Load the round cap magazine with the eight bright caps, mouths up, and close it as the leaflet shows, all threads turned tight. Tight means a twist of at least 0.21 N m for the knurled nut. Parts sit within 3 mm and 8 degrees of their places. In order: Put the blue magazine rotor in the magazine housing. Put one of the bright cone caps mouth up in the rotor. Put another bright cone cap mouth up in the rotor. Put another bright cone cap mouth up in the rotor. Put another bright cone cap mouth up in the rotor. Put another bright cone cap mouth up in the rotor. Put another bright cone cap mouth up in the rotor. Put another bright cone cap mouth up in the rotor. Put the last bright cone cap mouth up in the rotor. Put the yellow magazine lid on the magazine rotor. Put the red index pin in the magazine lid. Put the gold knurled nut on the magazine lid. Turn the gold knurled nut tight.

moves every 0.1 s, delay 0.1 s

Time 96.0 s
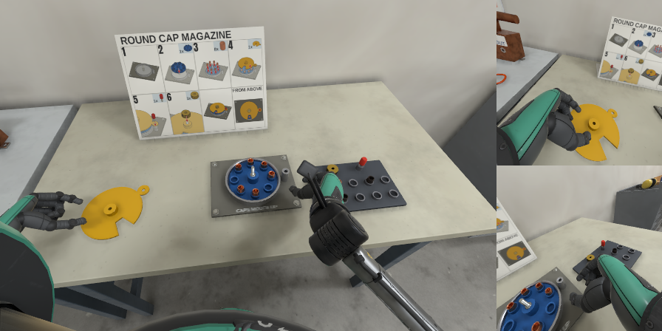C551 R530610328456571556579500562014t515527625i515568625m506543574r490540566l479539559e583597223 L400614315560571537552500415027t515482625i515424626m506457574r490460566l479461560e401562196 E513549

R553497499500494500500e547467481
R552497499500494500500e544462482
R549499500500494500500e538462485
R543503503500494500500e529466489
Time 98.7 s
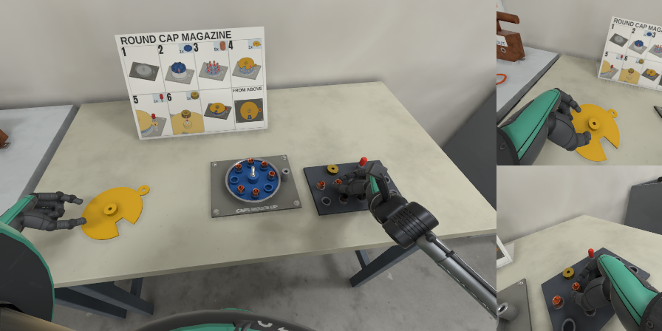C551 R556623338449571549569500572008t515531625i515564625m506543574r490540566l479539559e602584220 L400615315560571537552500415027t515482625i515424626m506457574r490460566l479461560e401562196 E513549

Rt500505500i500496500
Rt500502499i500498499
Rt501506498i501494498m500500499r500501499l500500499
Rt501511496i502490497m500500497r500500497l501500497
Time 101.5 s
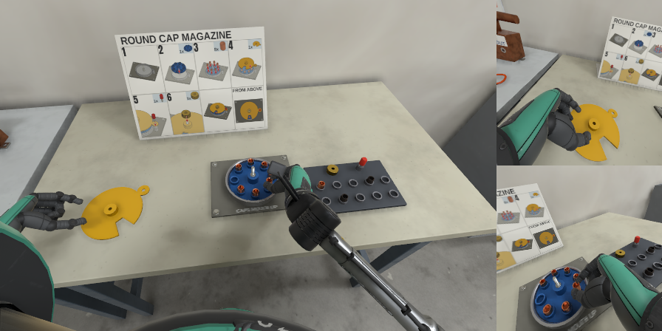C551 R510615333445571544562500578003t515535624i515561625m507545563r490542556l478542551e579598231 L400615315560571537552500415027t515482625i515424626m506457574r490460566l479461560e401562196 E513549

R500507500
R500506500e502499501
R500505500
R501505500
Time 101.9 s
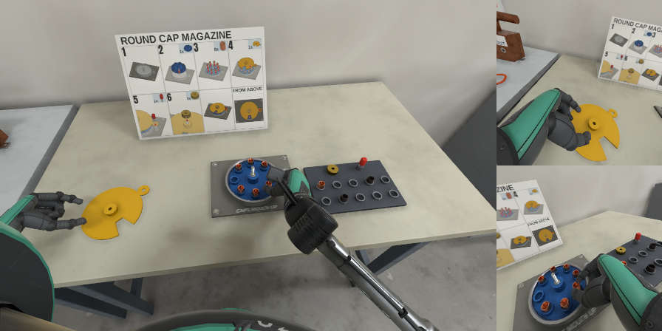C551 R510618333445571544562500578003t515535624i515561625m507545563r490542556l478542551e579598231 L400615315560571537552500415027t515482625i515424626m506457574r490460566l479461560e401562196 E513549

R500505499
hold
hold
hold
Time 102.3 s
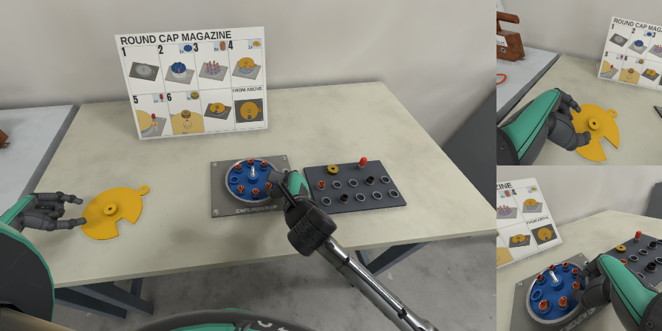C551 R510620333445571544562500578003t515535624i515561625m507545563r490542556l478542551e579598230 L400615315560571537552500415027t515482625i515424626m506457574r490460566l479461560e401562196 E513549

R500500500t501505498i501494498
Rt500499500i500499500
Ri500501500
Rt500499500i500502500
Rt500498500i500502500
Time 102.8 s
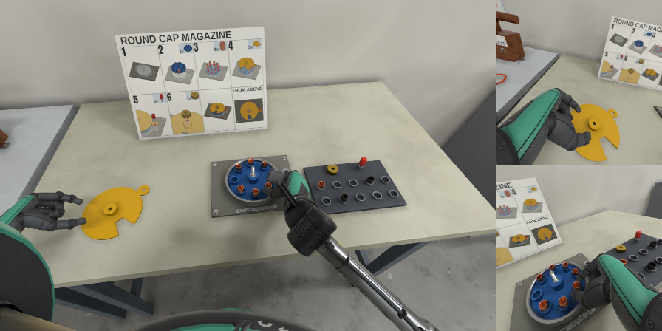C551 R510620333445571544562500578005t515534624i515562626m507545563r490542556l478542551e579598230 L400615315560571537552500415027t515482625i515424626m506457574r490460566l479461560e401562196 E513549

Rt500497500i499503500
Rt500494500i499505500m500499504r500500503l501498503
Ri500503500r500499504l500499503
Rt500496500m500499508r501497504l501498506
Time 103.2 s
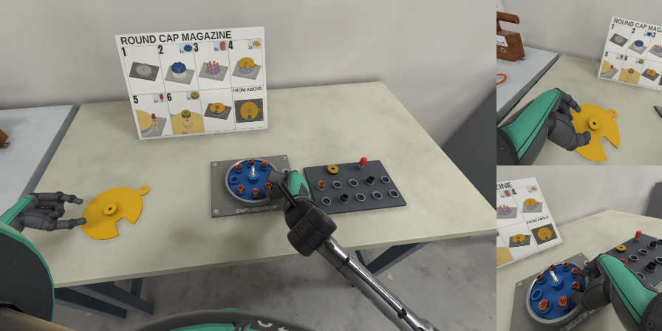C551 R510620333445571544562500578010t515530624i515566626m507545563r490542557l478542551e579598230 L400615315560571537552500415027t515482625i515424626m506457574r490460566l479461560e401562196 E513549

Rm500500505r500499505l500499503
R501494500r500500504
R503485500m499500502r500501503l500500502
R511478499498503498500m499500502r500500502
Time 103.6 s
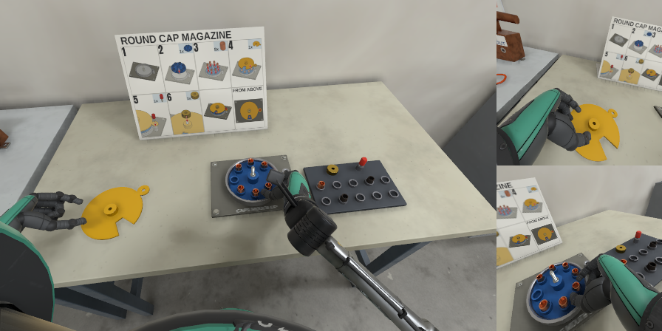C551 R510619333445571544562500578014t515527624i515568626m507544570r490540563l478540556e579598230 L400615315560571537552500415027t515482625i515424626m506457574r490460566l479461560e401562196 E513549

R522476498495508494500m500500502r500500502
R530479496492512492500m500500502l501500502e502498510
R536484496491514491500m500500502r500500501e502497511
R539488496490514491500e502497511
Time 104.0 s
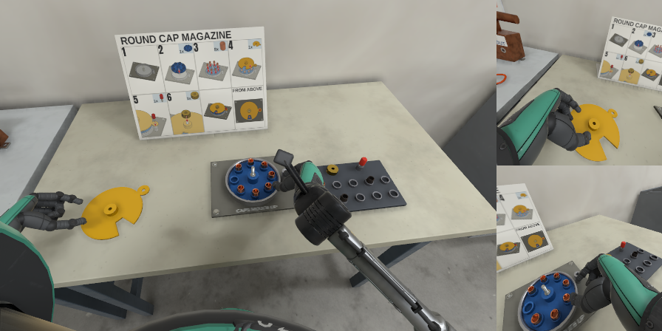C551 R519610332454577545570500572014t515527624i515568626m506543573r490540565l478540558e580597233 L400614315560571537552500415027t515482625i515424626m506457574r490460566l479461560e401562196 E513549

R540489497489514491500l500499501e501496512
R540493497488514492500e501496513
R539497499489513492500
R531506502490512494500
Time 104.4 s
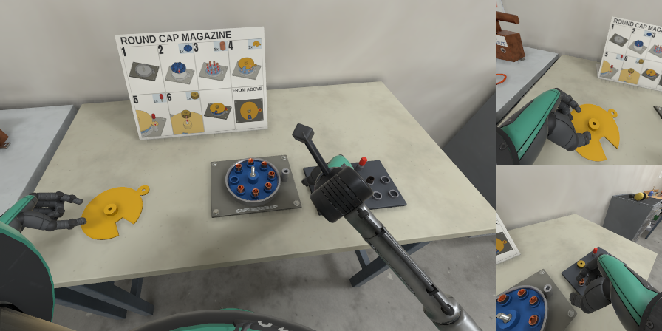C551 R536606331473588540583501556014t515527624i515568626m506543574r490540566l479539560e581595237 L400614315560571537552500415027t515482625i515424626m506457574r490460566l479461560e401562196 E513549

R517515506492509496500
R505517506495505497500
R501509503
hold
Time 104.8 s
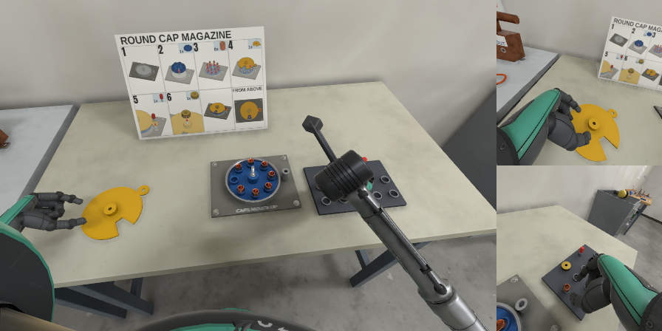C551 R545611332483593532589501545014t515527624i515568626m506543574r490540566l478539560e579595241 L400614315560571537552500415027t515482625i515424626m506457574r490460566l479461560e401562196 E513549

hold
hold
R501506505
R501513509
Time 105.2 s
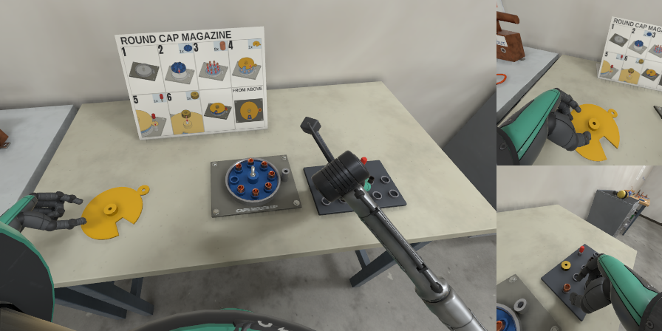C551 R545612332484593532589500545014t515527624i515568626m506543574r490540566l478539560e579595241 L400614315560571537552500415027t515482625i515424626m506457574r490460566l479461560e401562196 E513549

R500518509
R499519508
R499517506
R499513504
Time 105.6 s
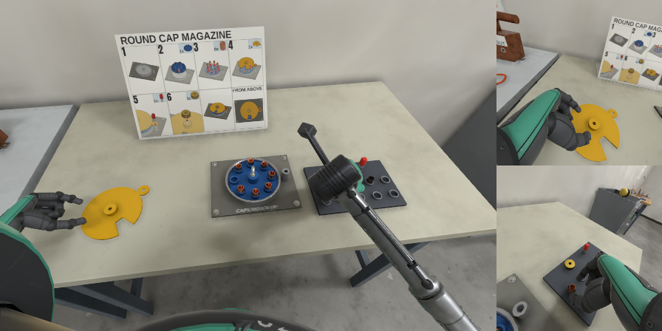C551 R545619336484594532589500545014t515527624i515568626m506543574r490540566l478539560e578595241 L400614315560571537552500415027t515482625i515424626m506457574r490460566l479461560e401562196 E513549

R499507502
R499502501
hold
hold
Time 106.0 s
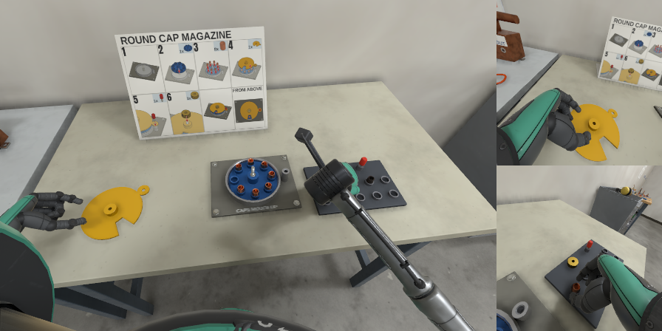C551 R545622337484593532589500545014t515527624i515568626m506543574r490540566l478539560e577596241 L400614315560571537552500415027t515482625i515424626m506457574r490460566l479461560e401562196 E513549

Rt500502500i500496500
Rt500504500i500494500
Rt500504500i500494500
Rt500504500i500493500
Rt500504500i501494500
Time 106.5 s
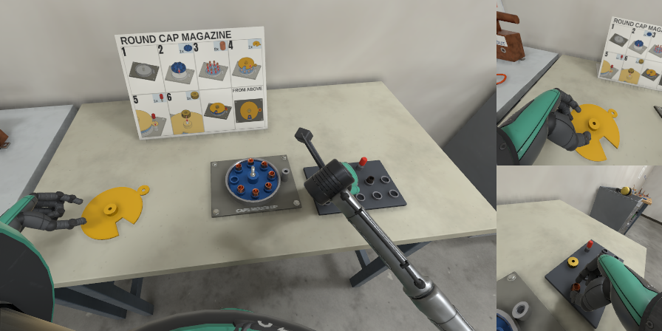C551 R545622337484593532589500545007t515530624i515562626m506543574r490540566l478539560e577596241 L400614315560571537552500415027t515482625i515424626m506457574r490460566l479461560e401562196 E513549

Rt500504500i501493499
Rt500502499i501495498
Rt501507498i501492497m500500498r500500498l501501498
Rt501512496i501489496m500500497r500500497
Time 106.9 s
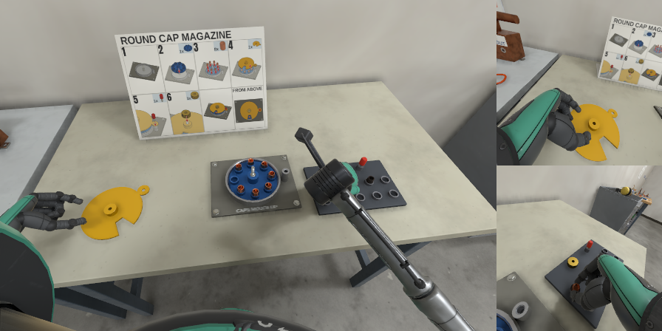C551 R545622337484593532589500545005t515531625i516558626m506543574r490540566l478539560e577596241 L400614315560571537552500415027t515482625i515424626m506457574r490460566l479461560e401562196 E513549

Rm500500497r500500497l501500497
R500498500i502489496m500500497r500500497l501500497
R499489501m500500497r500500497e502497505
R496480504m500500497r500500497l500500498e500496511
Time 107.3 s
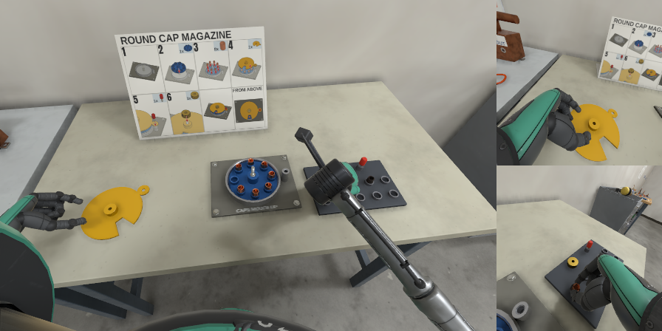C551 R545622337484593532589500545004t515532624i516558625m506544570r490540562l479539556e577596241 L400614315560571537552500415027t515482625i515424626m506457574r490460566l479461560e401562196 E513549

R488479514500499500500m500500497r500500497l500500498
R478483524500498500500
R468488531500497500500m500500497r500501497l500501498
R460493534500496500500
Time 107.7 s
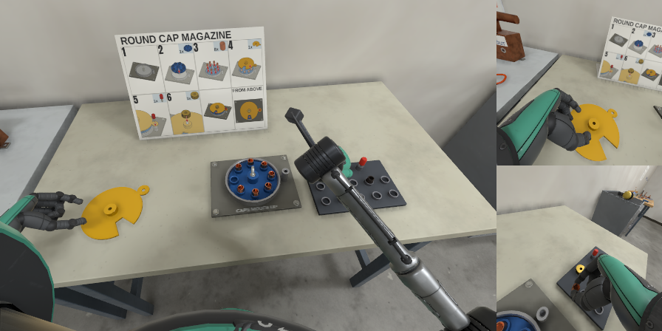C551 R538614344483593531589500546004t515532624i516558625m506544567r490540559l479540554e573594249 L400614315560571537552500415027t515482625i515424626m506457574r490460566l479461560e401562196 E513549

R453495529500495500500m500500497l500501498
R449495520500495500500e467489526
R446494507501496500500m500501498r499501499l500501499e471490519
R445494496501496501500e479488517
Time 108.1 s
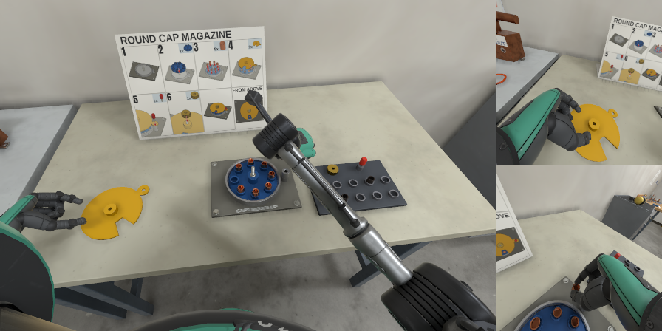C551 R518612355482594530585500552004t515532624i516558625m506544564r490541557l478541552e559590262 L400614315560571537552500415027t515482625i515424626m506457574r490460566l479461560e401562196 E513549

R447494484501496501500e489487516
R452495476500496500500t502512497r500502499e494487516
R460498472500496500500e497489513
R467500474500496501500e498490510
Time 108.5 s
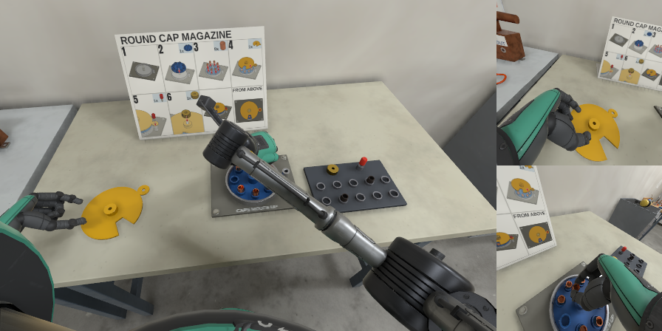C551 R496609347480593530582499557004t515532624i516558625m506545563r490543556l478542551e553584269 L400614315560571537552500415027t515482625i515424626m506457574r490460566l479461560e401562196 E513549

R479508481e500492507
R489514489499499500500e501495505
R496511495e502498502
hold
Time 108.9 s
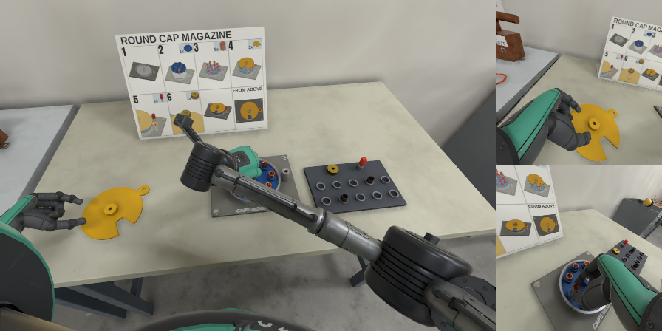C551 R488614340479593529581499559004t516532624i516558625m506545563r490543556l478542551e552581272 L400615315560571537552500415027t515482625i515424626m506457574r490460566l479461560e401562196 E513549

R500500500
hold
hold
R501503500
R502507501e504497502
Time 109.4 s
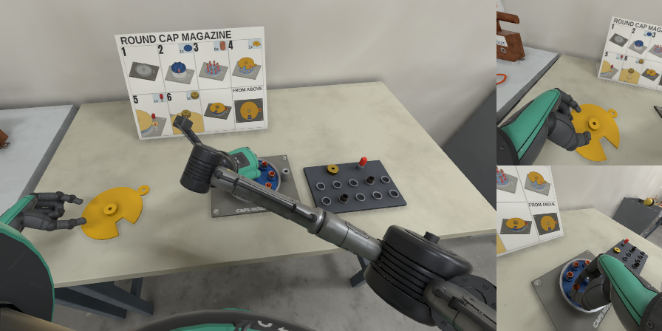C551 R487614340479593529581500559004t516532624i516558625m506545563r490543556l478542551e552581273 L400614315560571537552500415027t515482625i515424626m506457574r490460566l479461560e401562196 E513549

R502508501e505495504
R501506501e504495504
R500506500e503497504
R500505500e503497504
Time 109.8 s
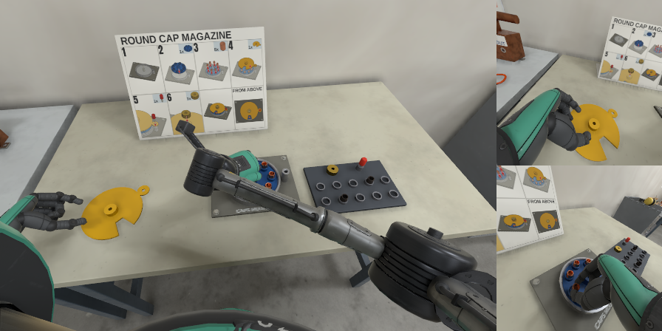C551 R488617341479593529580500559004t516532624i516558625m506545563r490543556l478542551e554580274 L400615315560571537552500415027t515482625i515424626m506457574r490460566l479461560e401562196 E513549

R500505500e503496503
R500504500e503496503
R501502500e502497502
hold
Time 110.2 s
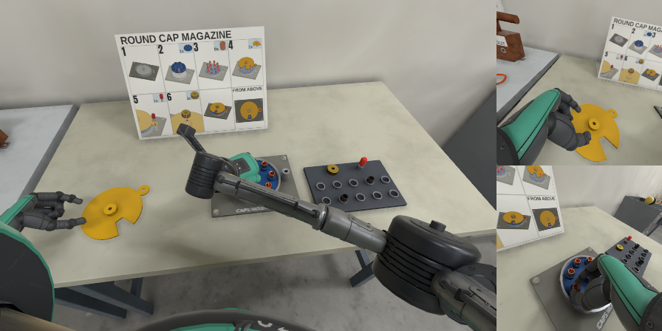C551 R488619341479593529580500559004t516532624i516558625m506545563r490543556l478542551e555578275 L400614315560571537552500415027t515482625i515424626m506457574r490460566l479461560e401562196 E513549

hold
hold
R500500500t500509498i501492498
Rt500503499i500497499
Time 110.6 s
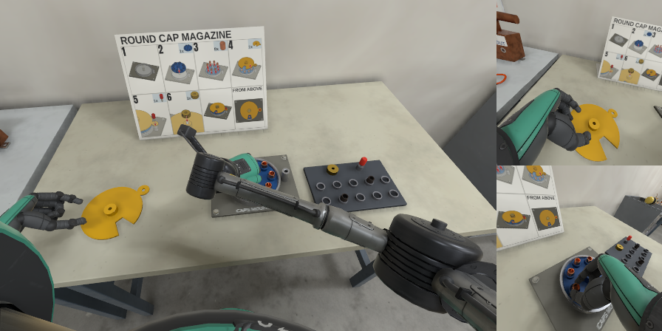C551 R488620341479593529580500559004t516532624i516558625m506545563r490543556l478542551e555578275 L400614315560571537552500415027t515482625i515424626m506457574r490460566l479461560e401562196 E513549

Rt500499500i500501500
Rt500498500
Rt500498500i500502500
Rt500498500i500502500
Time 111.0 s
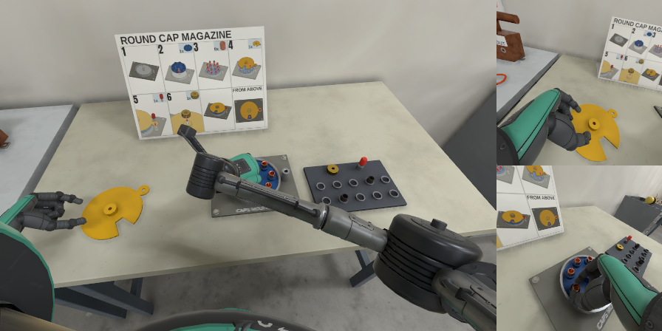C551 R488620341479593529581500559007t516530624i516559626m506545563r490543556l478542551e555578275 L400614315560571537552500415027t515482625i515424626m506457574r490460566l479461560e401562196 E513549

Rt500495500i499507500m500500502r500499501l500499501
Rt500497500m500501504r500499502l500499504
Rm500499506r500498506l500499503
Ri500502500m500497506r500499504l501499505
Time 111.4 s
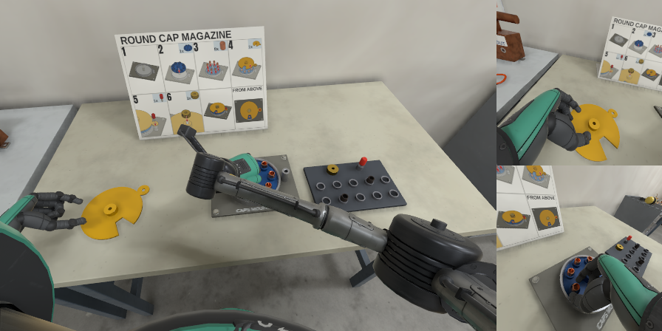C551 R488620341479593529580500559014t515526624i515565626m507545565r490542557l478541553e555578275 L400614315560571537552500415027t515482625i515424626m506457574r490460566l479461560e401562196 E513549

R500498500m500499506r500497504l501499504
R500490500m500500505r500498504l501499504e503493506
R502479501l500500502e507486511
R510472507502501501500m499500503e513485510
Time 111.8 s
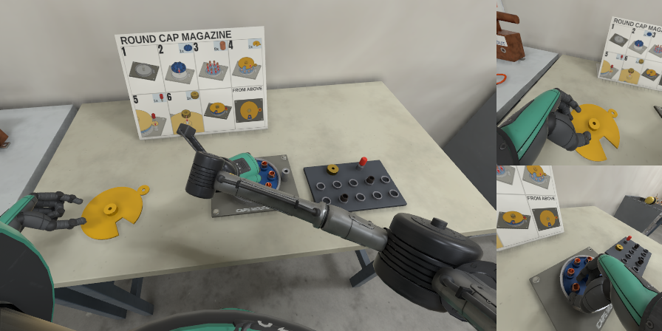C551 R488618340479593529580500559014t515526624i515567626m507543572r490539563l479539558e555577276 L400614315560571537552500415027t515482625i515424626m506457574r490460566l479461560e401562196 E513549

R519472512503501503500r500501501l500500501e519489506
R533481519504502503500r500501501e528493500
R543492524505503503500r500501501e534496495
R549496524505503504500m500501500e538497491
